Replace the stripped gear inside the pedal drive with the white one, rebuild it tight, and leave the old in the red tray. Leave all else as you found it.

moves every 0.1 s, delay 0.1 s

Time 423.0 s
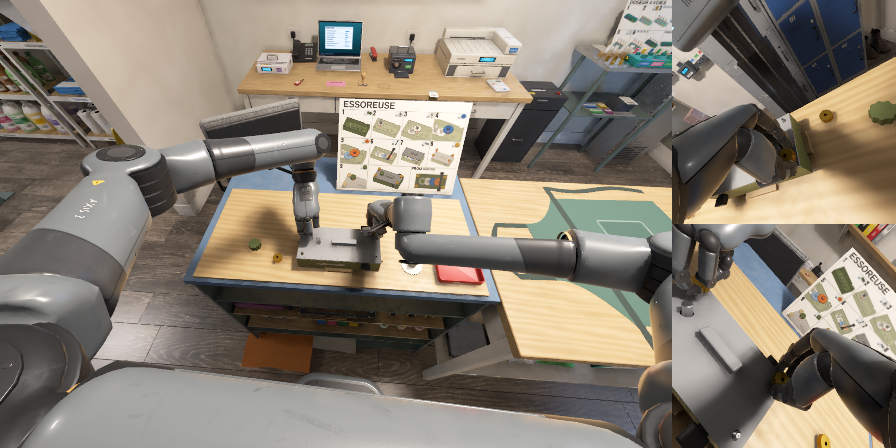C553 R529640349501600499468501595017t517529623i525563625m506563624r487541562e610566281 L479638353499600499475500597017t517472623i525439625m506438626r487460564e427561315 E506553

R500500499499455501500i499490497 L499500501501456499500r500500497
R500500499499466501500r500501497 L499500501500465499500r500500497e471494487
R500500499499476501500 L499500501500475499500r500500497
R500500500499480500500 L499500501500480500500
R501500501500481499500r500501498e480468518 L499500500500481500500r500499498
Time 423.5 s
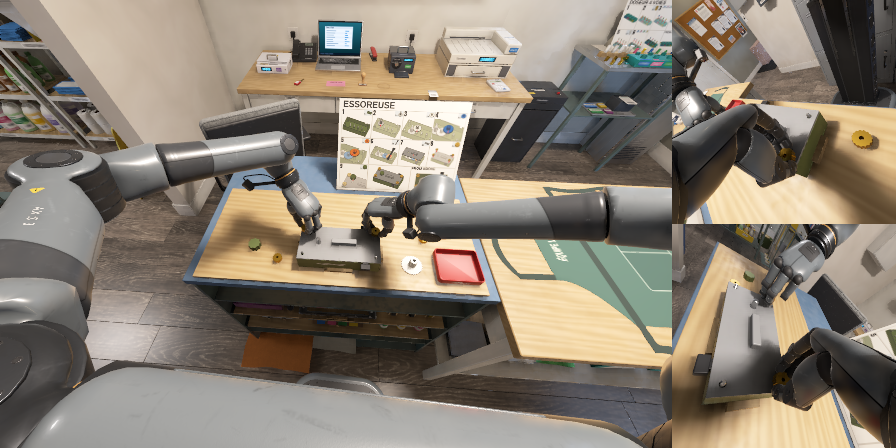C553 R529640348500600500417500555017t516529623i525562625m506563624r487541558e610547285 L479638353500600499421501561017t517472623i525439624m506438625r487460560e412558309 E506553

R501500501500481499500e487485511 L499500501501480500500
R500500500500481499500 L499500501501480500500
R501500499499475500500 L499500500500475500500m500512495r500499498
R501500499499467500500 L499500500500468500500
R501499499500465500500 L498500500501465500500e482484486
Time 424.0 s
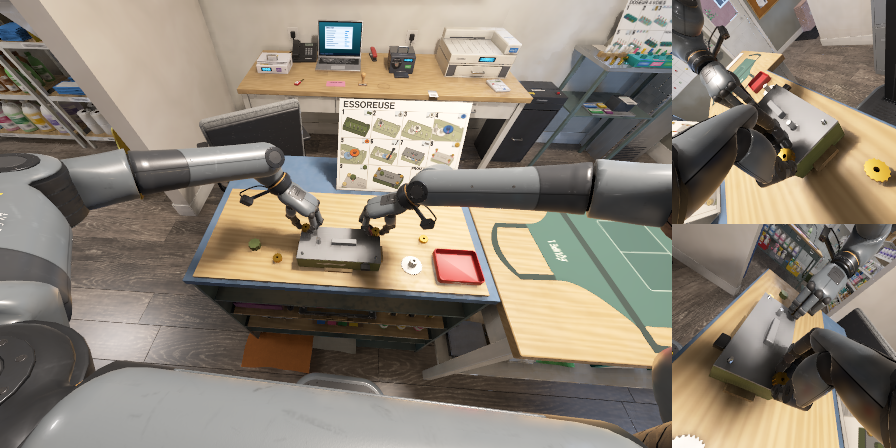C553 R530640349500600500401500516017t516529623i525562625m506563624r486542556e605545290 L479638353500600499402500522017t517472623i525439624m506438625r487458557e403555303 E506553

R500499500500466500500 L498500501501466500500e488477491
R500500500499467500500 L497500501501468500500
R500499500499471500500 L497500500500471500500
R500499500500474500500 L498500500500474500500
R500500500500474500500e479503512 L499500499500474500500
